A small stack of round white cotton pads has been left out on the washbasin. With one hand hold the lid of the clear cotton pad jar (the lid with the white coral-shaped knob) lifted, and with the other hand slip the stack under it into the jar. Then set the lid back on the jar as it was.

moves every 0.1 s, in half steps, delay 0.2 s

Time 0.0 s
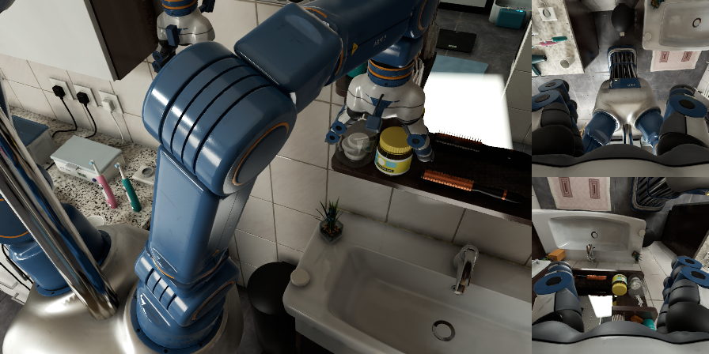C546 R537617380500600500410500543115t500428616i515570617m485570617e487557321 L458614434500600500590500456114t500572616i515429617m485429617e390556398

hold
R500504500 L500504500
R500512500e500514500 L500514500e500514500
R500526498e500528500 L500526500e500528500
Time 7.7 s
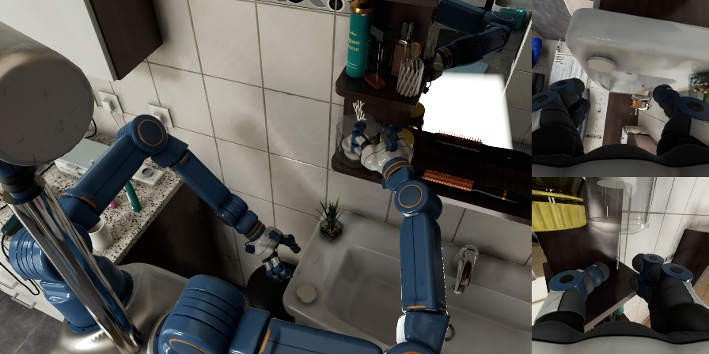C546 R549666441474500596404500474026t500475616i515523617m485523617e544686316 L500768423568564464534516593079t500551616i515449617m485449617e415673451

R490498537 L517528490t500497500i500502500m500502500
R490500535500498500500t500503500i500498500m500498500 L509524495t500493500i500505500m500505500
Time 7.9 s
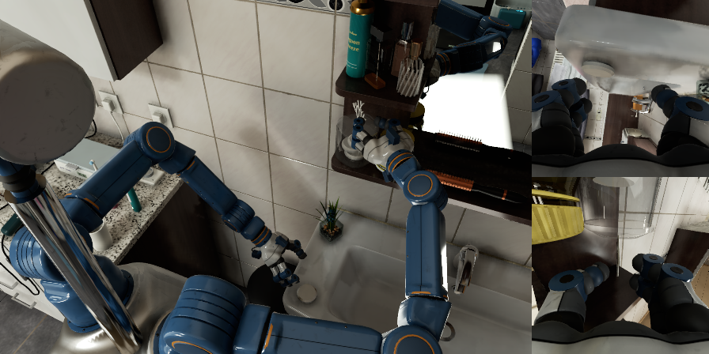C546 R549666446466500594406500466026t500475616i515523617m485523617e545687323 L504772421568564464534516593075t500549616i515451617m485451617e418677450

R490500535t500505500i500495500m500495500 L504522496t500495500
R491500531 L502522498t500491500i500510500m500510500
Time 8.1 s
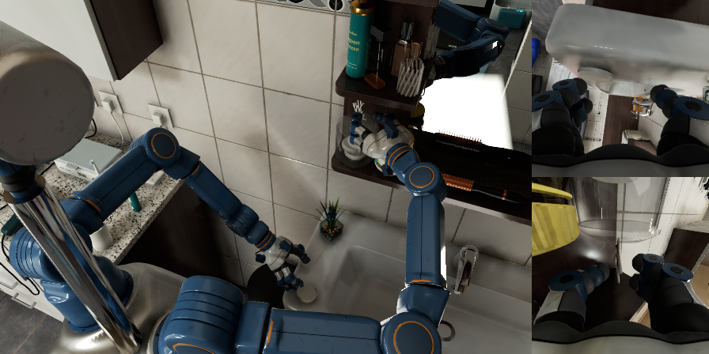C546 R548666450463500593407500463026t500475616i515523617m485523617e546686328 L506775419568564464534516593073t500548616i515452617m485452617e421681448

R494498517t500505500i500495500m500495500 L502514500t500488500i500512500m500512500
Rt500505500i500495500m500495500 L498508498i500512500m500512500
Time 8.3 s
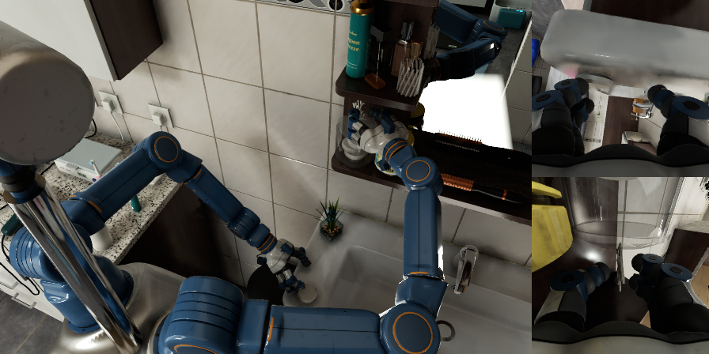C546 R547666454462500593407500462023t500477616i515522617m485522617e546686332 L506778419568564464534516593067t500544616i515454617m485454617e421683448

Rt500505500i500495500m500495500 Lt500495500i500510500m500510500
Rt500505500i500495500m500495500 L499506494498500504500t500495500i500505500m500505500
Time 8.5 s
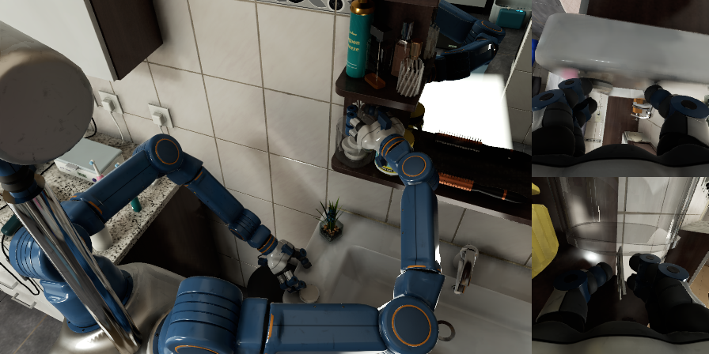C546 R546666456462500593407500462017t500479616i515519617m485519617e546686334 L507779420569563465534515593057t500540616i515460617m485460617e422684447

Rt500505500i500493503m500493503 Lt500498500
Rt500505500i500493502m500493502 Lt500495499i501503499m500503499
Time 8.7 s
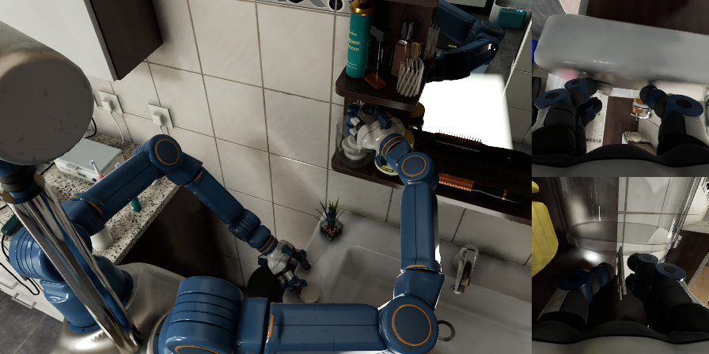C546 R546666456463500593407500463012t500482616i515517618m485517618e546686334 L507779420569563465534515593046t500535616i514465617m485466617e421685447

Rt500505500i500492500m500492500 Lt500491498i501507498m500507498
Rt500506500 Lt500488496i501510497m500509497
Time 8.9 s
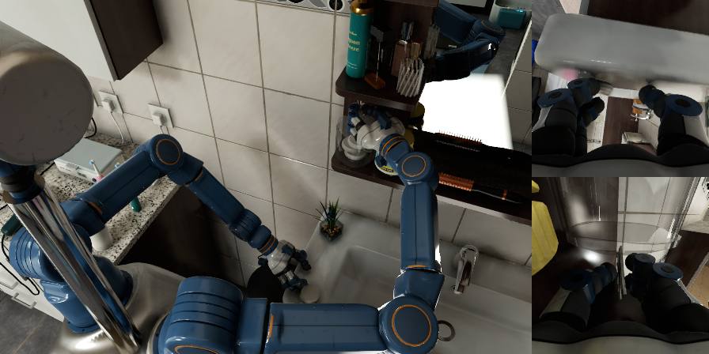C546 R546666456463500593407500463007t500485616i515514619m485514619e546686334 L507779419568564465534515593043t500534616i514467617m485468617e422684447

Rt500503498i500496498m500496498 Lm500508498
R500500500t500508494i500493496m500492496 Lt500504502i502500501m500497501
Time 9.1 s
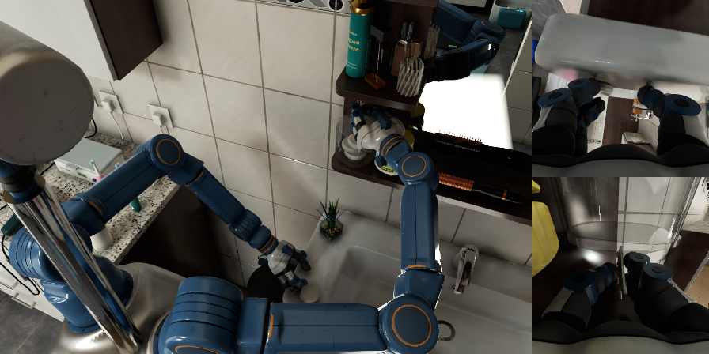C546 R546666456463500593407500463003t500487617i515512621m485512621e546686334 L507779419568564465534516593039t500531615i514468617m485470617e422684447

Rt500511491i500489494m500489494 Lt500508503i503497502m500495502
Rt500512491i500488493m500488493 Li503495502
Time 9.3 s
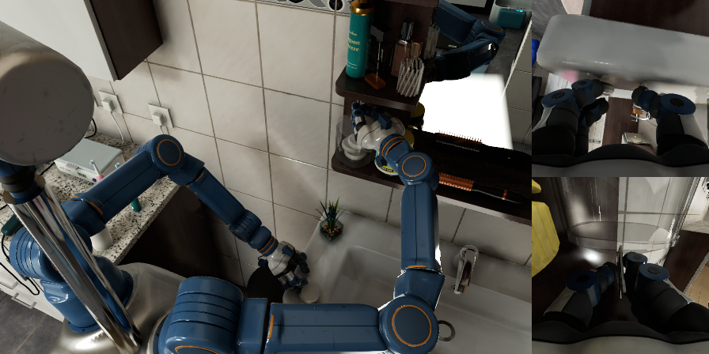C546 R546666456463500593407500463002t500487618i515511621m485512621e546686334 L507779419568564464534516593027t500524613i513473616m485475615e423684447

Ri500488494m500488494 L498502500i504495502
Rt500511493 Lt500504502
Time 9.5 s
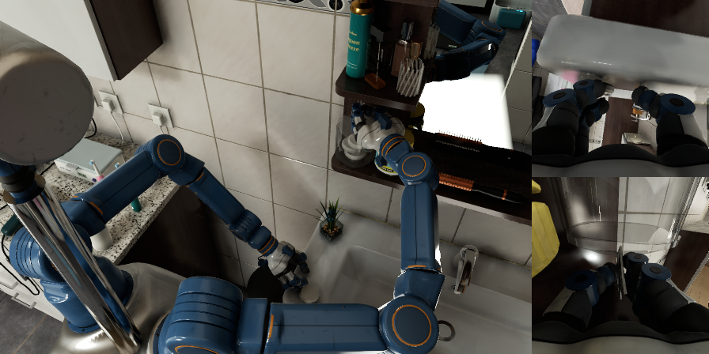C546 R546666456463500593407500463000t500488616i515511620m485511621e546686334 L507779419568564464534516593031t500527614i513473616m485473616e423684447

L500500500500500500500t500504502i504496502
Lt500504501i505496501
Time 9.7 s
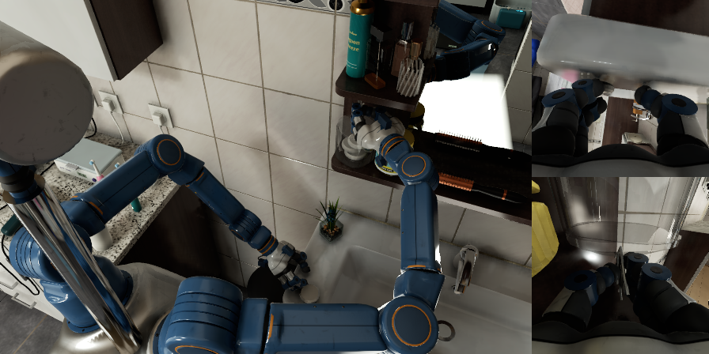C546 R546666456463500593407500463000t500488615i515511620m485511620e546686334 L507779419568564464534516593035t500529615i513471617m485471617e423684447

Lt500504501i504497501
hold
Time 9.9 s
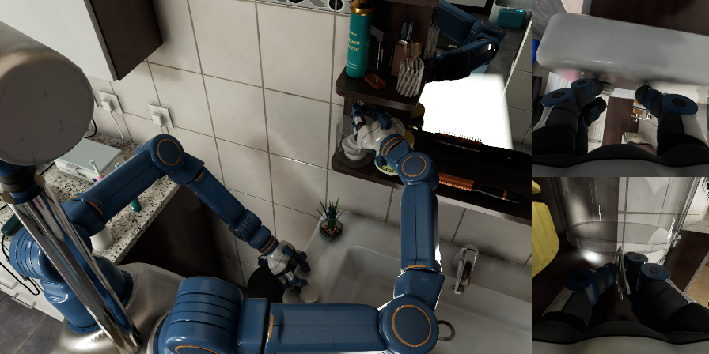C546 R546666456463500593407500463000t500488616i515511621m485511621e546686334 L507779419568564464534516593037t500530616i514470617m485470617e423684447

hold
L498492496t500503500i504496500m500498500
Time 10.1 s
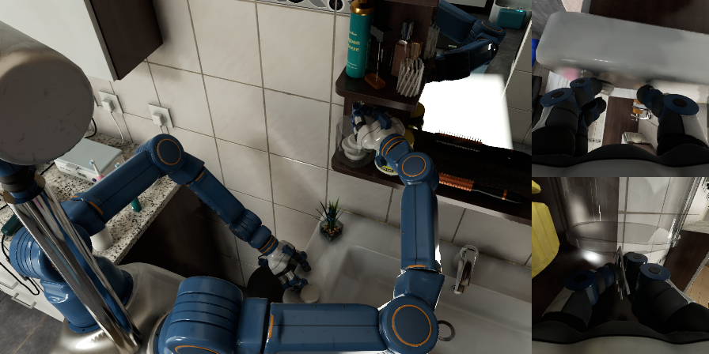C546 R546666456463500593407500463000t500488616i515511621m485510621e546686334 L507779419568564464534516593040t500532616i515469618m485470617e423684447

L499482492t500510500i504490500m500492500
L501474486t500512499i500487499m500487500
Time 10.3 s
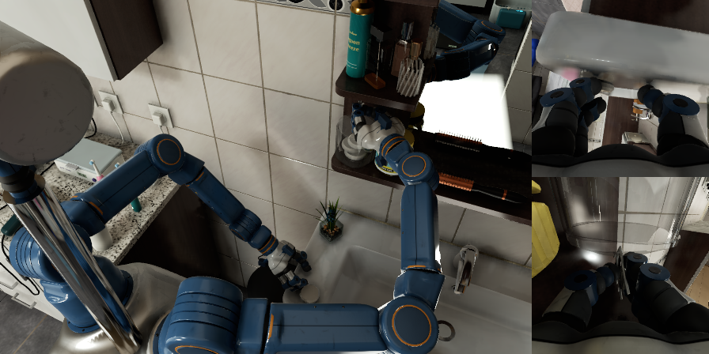C546 R546666456463500593407500463000t500488616i515511621m485510621e546686334 L507779419568564464534516593040t500533616i515469618m485470617e423684447

L504474482t500515499i498485499m500483500
L508484477502498500500i497489499
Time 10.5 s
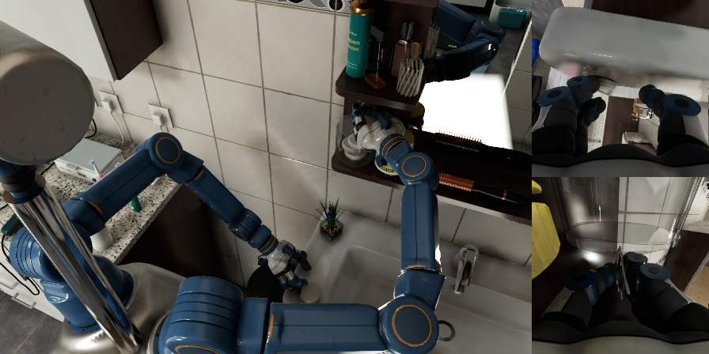C546 R546666456463500593407500463000t500488616i515510621m485510621e546686334 L507777418568564464534516593045t500535616i518466618m485469617e422683447

L511494471i498493500
L511498469500500500500t500503500
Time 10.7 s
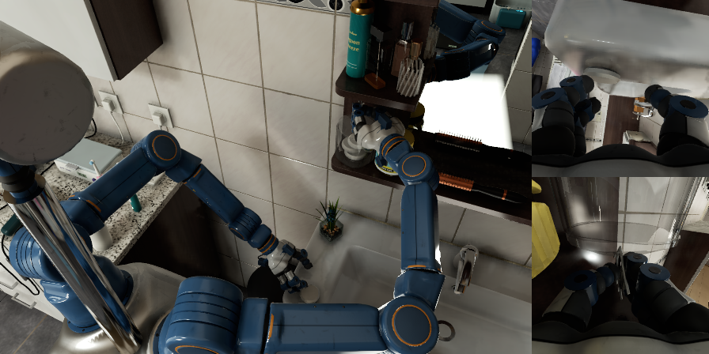C546 R546666456463500593407500463000t500488616i515510621m485510621e546686334 L507775417568564464534516593057t500541616i518460618m485463617e420682448

L513500469
L513504473
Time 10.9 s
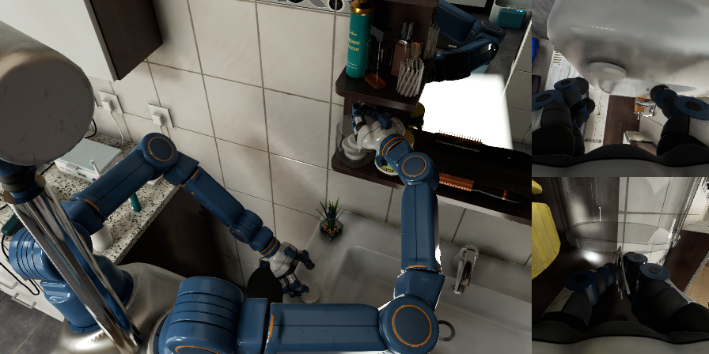C546 R546666456463500593407500463000t500488616i515510621m485510621e546686334 L509774413568564465533516593073t500549616i516453617m485454617e417686449

L510508479
L505510486
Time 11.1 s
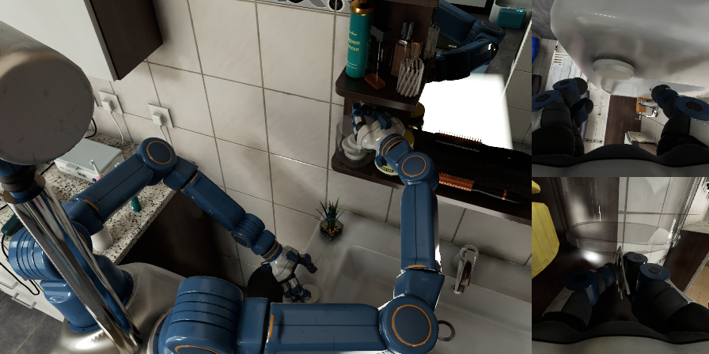C546 R546666456463500593407500463000t500488616i515511621m485510621e546686334 L510774410568564465533516593075t500550616i515452618m485452617e416690449

L503512490
L502516496
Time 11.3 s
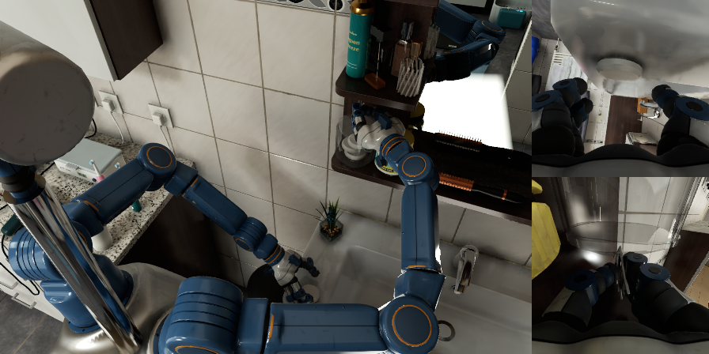C546 R546666456463500593407500463000t500488616i515510621m485510621e546686334 L511774407568564465533516593076t500550616i515452618m485452617e416694448

L502516498
L502516498
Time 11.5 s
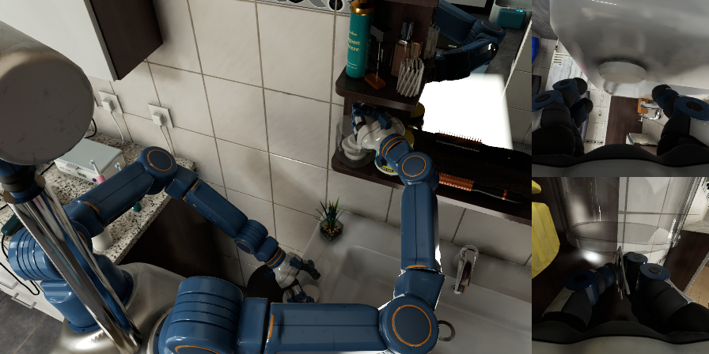C546 R546666456463500593407500463000t500488616i515511621m485510621e546686334 L512776406568564465533516593076t500550616i515452618m485452617e416696447

L500514498
L498512498
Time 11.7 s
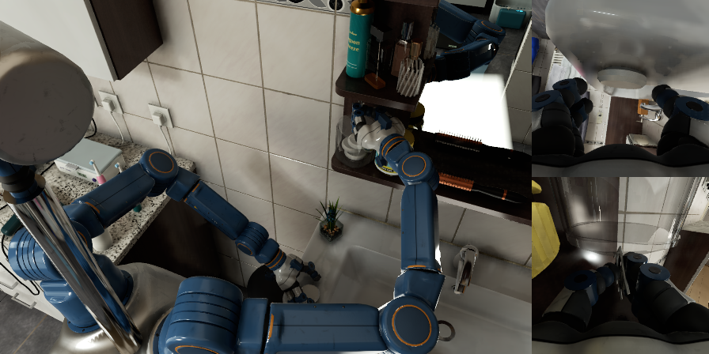C546 R546666456463500593407500463000t500488616i515511621m485510621e546686334 L512778406568564465533516593076t500550616i515452618m485452617e416697447

hold
L498510498
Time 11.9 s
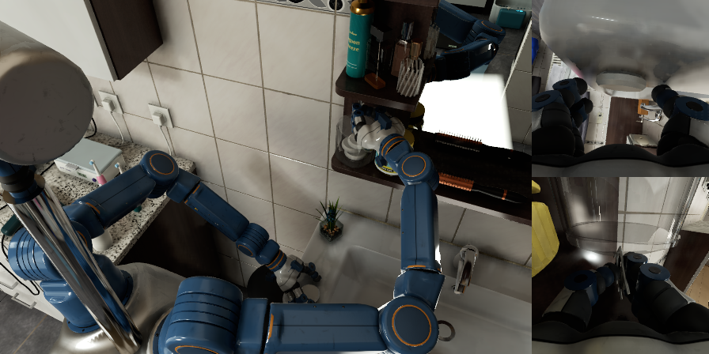C546 R546666456463500593407500463000t500488616i515511621m485510621e546686334 L512778406569564465533515593075t500550616i515452618m485452617e416698446

hold
Lt500497501i500502500m500503500
